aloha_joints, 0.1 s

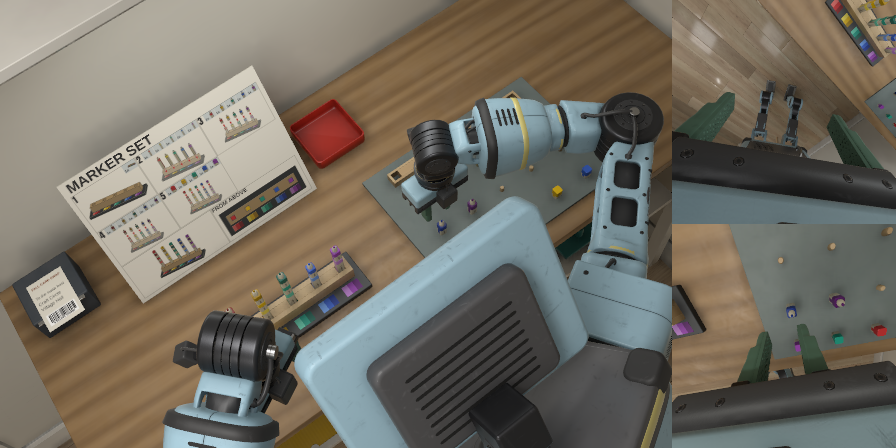R joints 109 84 -79 118 90 -92 64, 404 -433 120, 1 0 -100, -49 -87 0, 32. L joints 153 18 -81 85 -57 110 -103, 422 54 423, 0 0 -100, 0 -100 0, 110. Torso joints 391. Base. Camera 92 228 1481, 30 -36 -88, -89 -43 -13
[2.665, 0.306, -1.410, 1.492, -0.992, 1.919, -1.804, 1.00, 1.897, 1.464, -1.374, 2.060, 1.565, -1.603, 1.112, 0.29, 0.391, 0.000, 0.000, 0.000]

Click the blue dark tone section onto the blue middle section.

[2.664, 0.306, -1.410, 1.491, -0.993, 1.919, -1.804, 1.00, 1.832, 1.502, -1.405, 2.064, 1.521, -1.518, 1.081, 0.29, 0.391, 0.000, 0.000, 0.000]
